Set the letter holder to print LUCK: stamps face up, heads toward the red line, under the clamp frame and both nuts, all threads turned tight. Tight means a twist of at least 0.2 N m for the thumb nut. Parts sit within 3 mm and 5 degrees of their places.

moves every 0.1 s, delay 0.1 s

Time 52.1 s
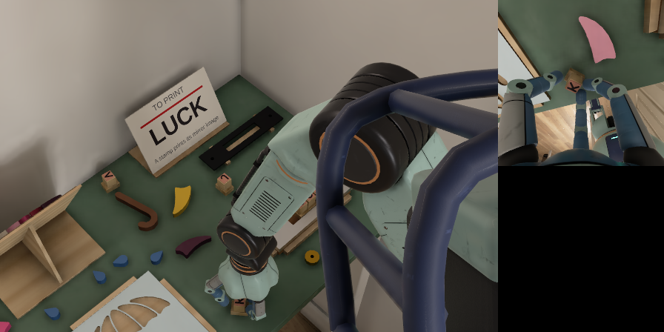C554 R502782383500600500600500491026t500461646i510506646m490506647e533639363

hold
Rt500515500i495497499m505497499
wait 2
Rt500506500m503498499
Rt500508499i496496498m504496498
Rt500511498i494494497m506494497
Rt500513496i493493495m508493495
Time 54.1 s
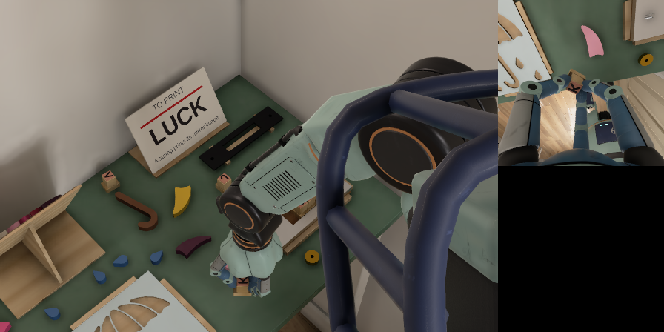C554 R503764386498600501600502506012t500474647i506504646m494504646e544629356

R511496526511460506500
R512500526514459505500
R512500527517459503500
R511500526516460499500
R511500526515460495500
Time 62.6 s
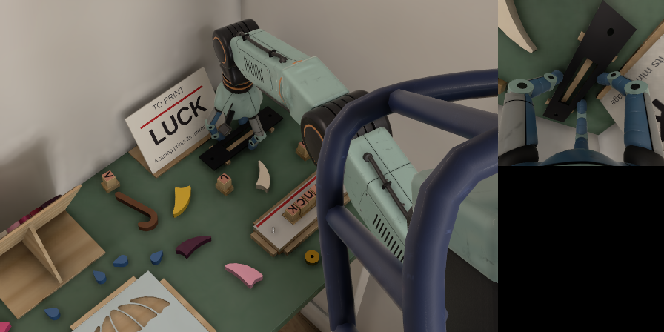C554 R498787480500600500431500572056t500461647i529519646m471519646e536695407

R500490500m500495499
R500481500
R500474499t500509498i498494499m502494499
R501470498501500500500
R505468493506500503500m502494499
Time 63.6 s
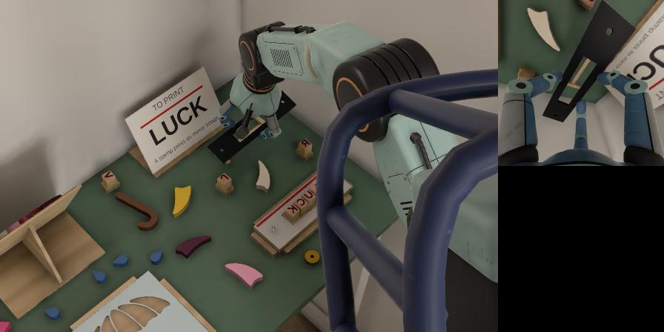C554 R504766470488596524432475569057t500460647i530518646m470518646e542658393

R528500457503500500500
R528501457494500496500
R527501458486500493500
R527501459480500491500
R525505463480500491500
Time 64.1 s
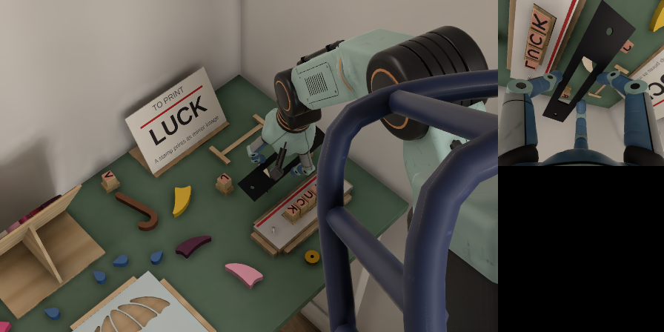C554 R519766448492598518431481570057t500460647i530518646m470518646e549642381

R521514470484500493500
R514520479489500496500
R507520490
R502514497498500499500
R501508499
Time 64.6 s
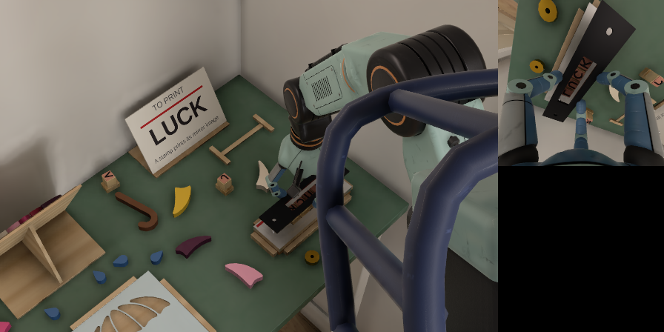C554 R527773435500600499430501572057t500460647i530518646m470518646e550644384

R500502500
hold
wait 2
R500502501501500501500
R500504501
R500505500501500501500
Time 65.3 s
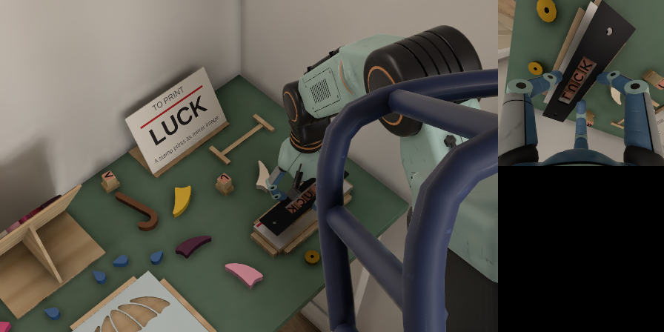C554 R527775435500600499430501572057t500460647i530518646m470518646e549645385

R500505500
R500506500
R500506500
R500506500
R499505500
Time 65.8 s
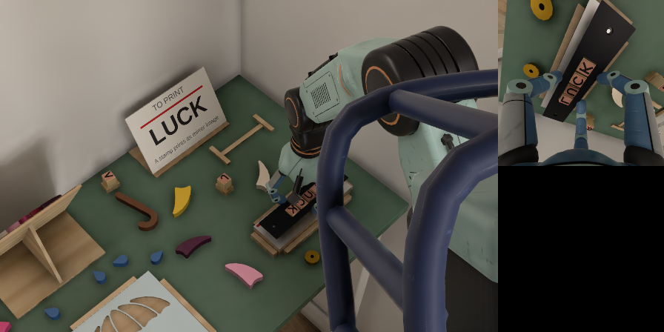C554 R527778436499600500430500572057t500460647i530518646m470518646e549646386

R499505500
R500504500
hold
hold
hold
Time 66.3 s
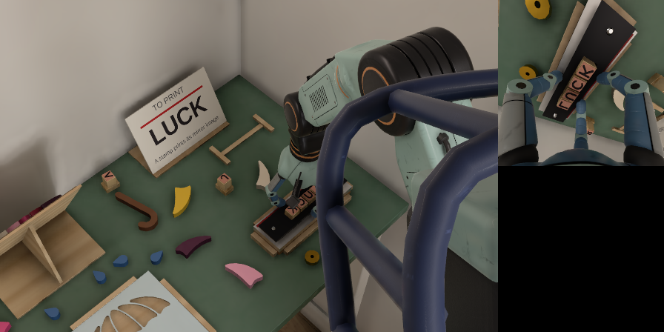C554 R527780436499600500430500572057t500460647i530518646m470518646e548648387

R500500500t500505499i499496500m501497500
Rt500501500i500499500m500499500
Rt500498500i502501500m498501500
Rt500496500i504502500m496502500
hold
Ri505502500m495502500
Rt500501500i504502500m496502500
hold
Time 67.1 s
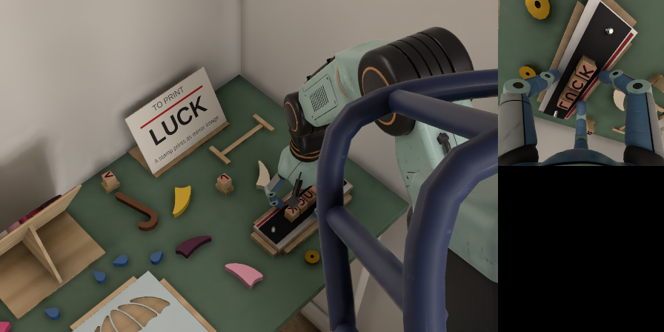C554 R527780436499600500430500572066t500456647i534520646m466520646e548648387

Rt500501500
hold
hold
R500491500t500511500i491495500m509495500
R501480499t500512500i490494500m510494500
R509472496500499500500t500512500i490494500m510494500
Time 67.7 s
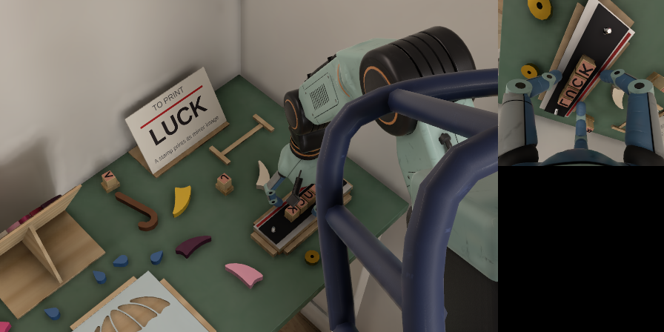C554 R527778436499600500430499572060t500462647i533519646m467519646e548647387

R518471491t500502500i499499500m501499500
R530480486500498499500t500505499i495497499m505497499
R538494482t500504500i496498500m503498500
R537508483500498499500i496498500
R530516486500498499500t500500501i500500501m499500500
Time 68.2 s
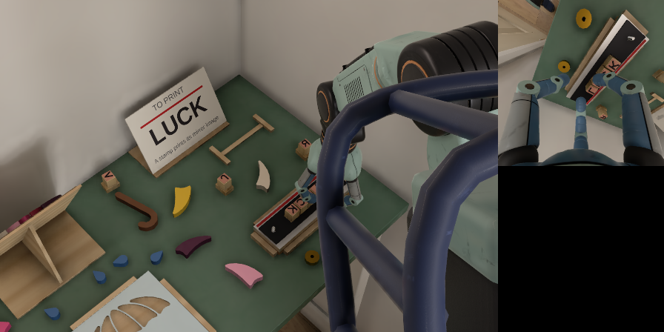C554 R541769429499600500428499570040t500472646i525514646m475514646e556637378

R518518492t500504499i496498499m504498499
R507515497t500501500i499499501m502499501
R501509499t500504499i496498499m503498500
Rt500499500i500500501m500500501
R500500500
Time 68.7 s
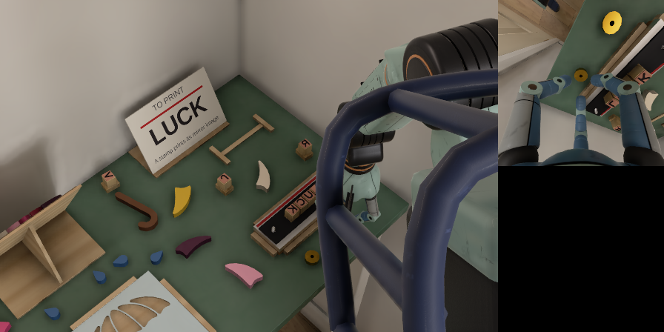C554 R547776426500600500427500569034t500475646i522513646m478513646e558638381

Ri501501500
R500501500
R500506500
R500512500
R500517500
R499519500
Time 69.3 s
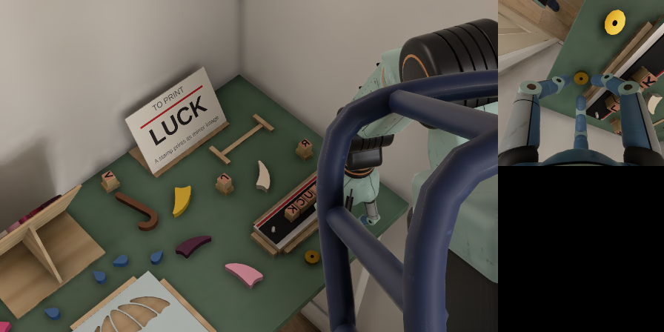C554 R547779426500600500427500569036t500474646i523513646m477513647e557640383

R499516500
R500512500
hold
R500501500
hold
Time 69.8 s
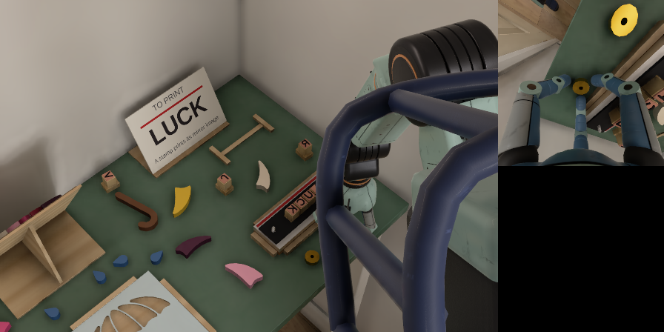C554 R547785426500600500427500569036t500474646i523513646m477513647e556645387

hold
Rt500511500i491494500m509495500
Rt500503499i497498499m504498498
Rt500503500i497498500m504498500
Rt500504500i496498500m504498500
Rt500503501i497498501m503499501
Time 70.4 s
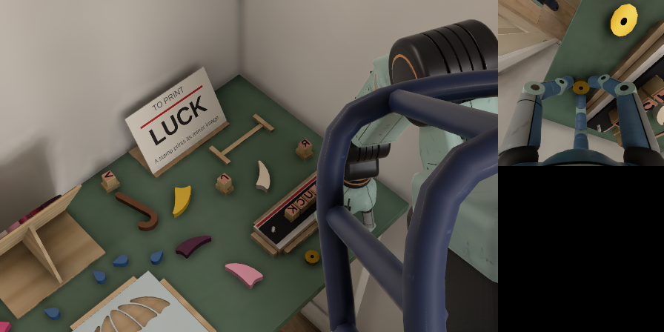C554 R547785426500600500427500569026t500478646i518511646m482510646e556644387

Rt500504500i496498500m504498500
Rt500502499i497498498m504498498
Rt500507497i491495495m509495495
Rt500510495i487492492m514492492
Rt500511495i487492493
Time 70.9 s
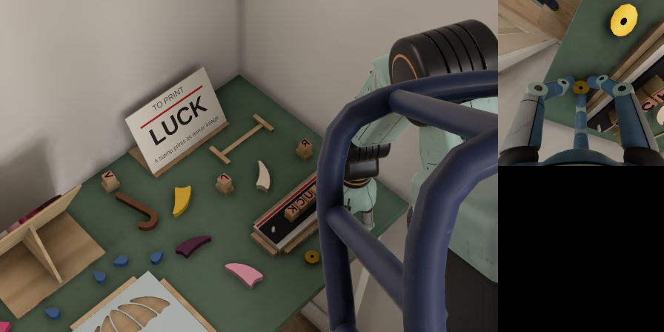C554 R547785426500600500427500569021t500481647i516509646m484509646e556644387

R500495500
R500486500i488493494
R500473501500496500500m512492494
R499462503500489500500
R498465507500479500500
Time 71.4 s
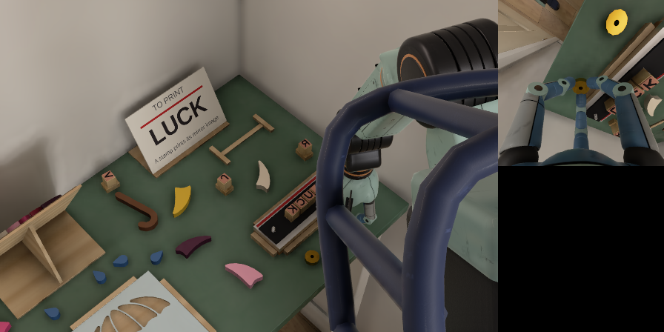C554 R547777426500600500424500565020t500481646i516509646m485509646e557641384

R497479512502467499500
R496491516505458499500
R496497517507455499500
R496499517507455498500
R496500516507455497500
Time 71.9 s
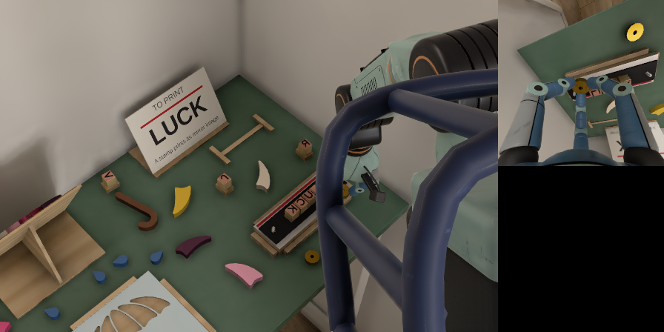C554 R545769434499600508400499502020t500481646i516510646m485509646e559636378

R496500516505455496500
R496500517501454495500
R496500518497455494500
R496500517495456495500
R496501515494461496500i489492494
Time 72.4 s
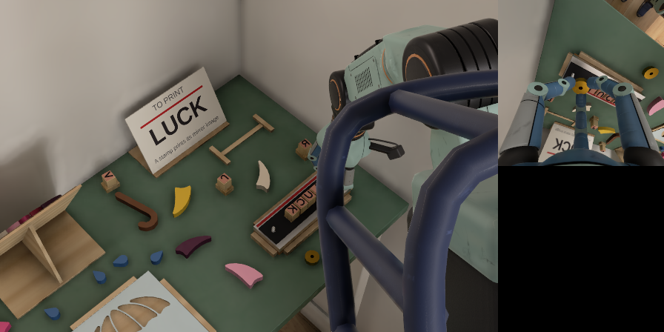C554 R543769443499600508432505427020t500481646i516510646m485509646e558639382

R497504513495468497500
R498508508496478499500
R499512504498489500500
R500511501
hold
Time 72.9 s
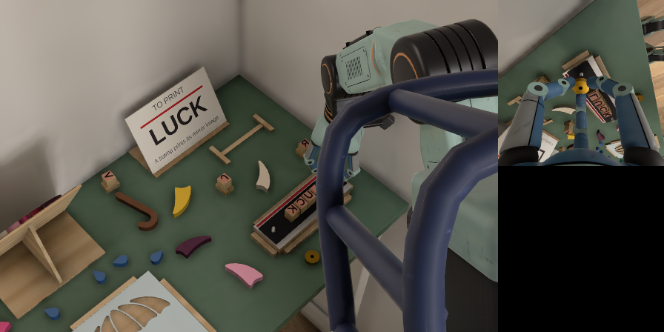C554 R542773447500600500469500405020t500481646i516509646m485509646e557646389

R500501500501500500500
hold
hold
R501500500
R502502500
R503504500i489492494m511491493
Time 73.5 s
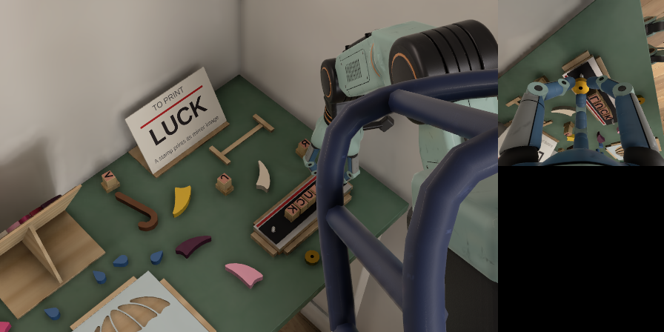C554 R542774448500600501469501405020t500481646i516509646m485509646e557647390

R503505500
R502505501
R501505500
R500505500
R500505500
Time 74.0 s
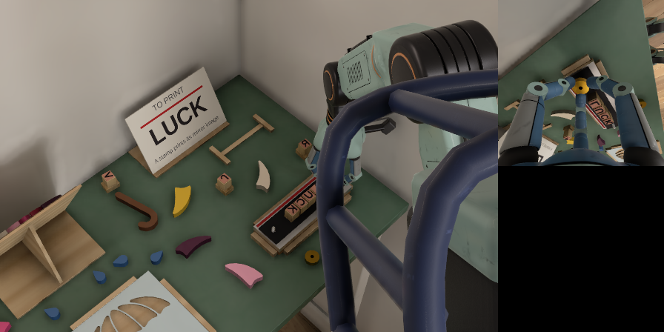C554 R543776448500600501469500405020t500481646i516509646m485508646e557648391

R500504500
hold
hold
R500500501499513500500
R500500501499527500500
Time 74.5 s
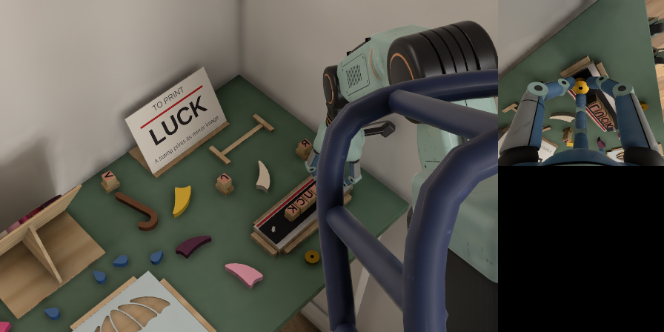C554 R543778448500600501469501405020t500481646i516509646m484509646e556649392

R500500501500542500500
R500500501500552500500
R501500501500556500500
R501500501500557501500t500511494m511492494
R501500500500557501500
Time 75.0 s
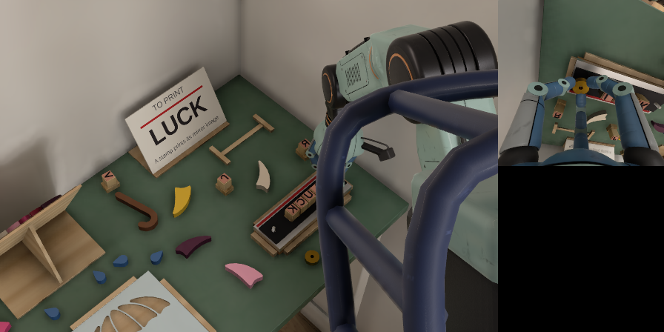C554 R543778448501600500411501455020t500482646i516509646m485509646e556649392

R501500500500557500500
R500500500499557500500
R500500500500557501500
R501500500500557501500
R501500500500558501500
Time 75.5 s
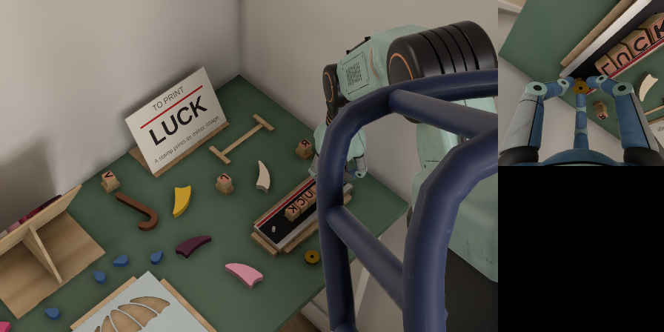C554 R544778448500600500418500557020t500481646i516509646m485509646e557649392

R500500499499559500500
R500500499499557500500
R500500499500557500500
R500500499500557501500m510491494
R500500500500557501500
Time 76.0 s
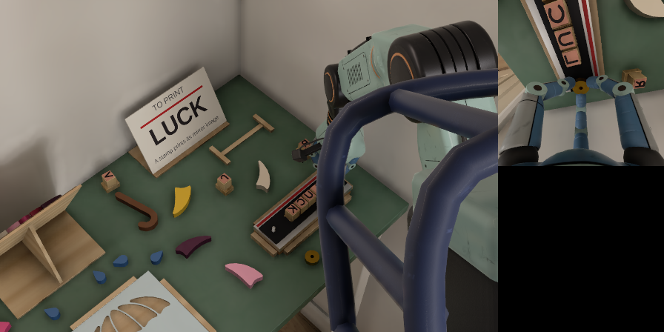C554 R544778448500600500511500599020t500481646i516509646m485509646e557649392

R500500500500557500500
R499500500500558500500
R499500500500558500500
R499500500500557501500
R499500500500558501500
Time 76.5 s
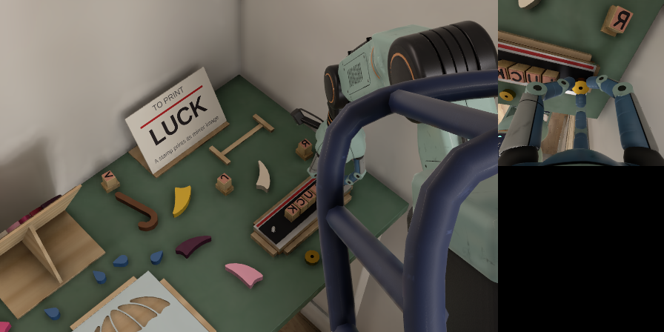C554 R544778448500600500593500538020t500481646i516509646m485509646e557649392

R500500500500558500500
R499500500500556500500
R499500500500545500500
R500500500500530500500
R500500500500516500500
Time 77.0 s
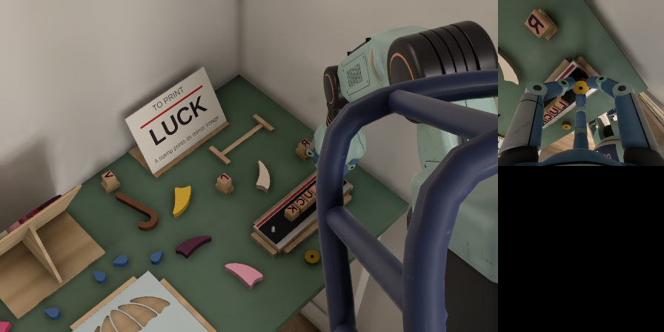C554 R543778447500600500582500443020t500481646i516509646m484509646e557649392

hold
R500500500500501500500
hold
hold
Rt500508497i491494496m508493496
R500499500500498500500t500503499i497498499m503498499
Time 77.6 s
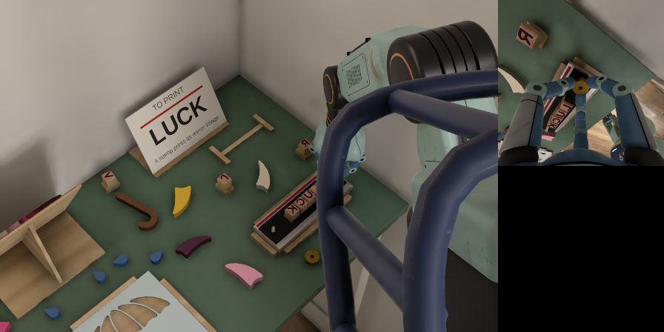C554 R543778447500600500573500431020t500481646i516509646m484509646e556649392

R500496501500487500500t500499500i501501500m499501500
R500494501500474500500t500497500i502501500m498501500
R500495501500460500500
R500498500500448500500t500499500
R500500500500443500500t500499500i502501500m498502500
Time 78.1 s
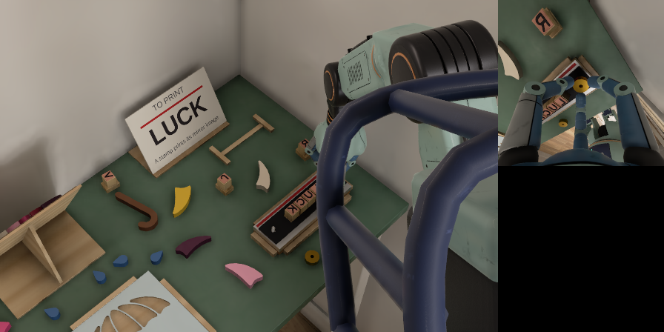C554 R543776448500600500593500462025t500478646i518510646m483510646e557648391

R500500500500442500500m498502500
R500500500500442500500t500499500m498502500
R501501500500443500500i501501500
R501500500501443500500
R500500500501443500500
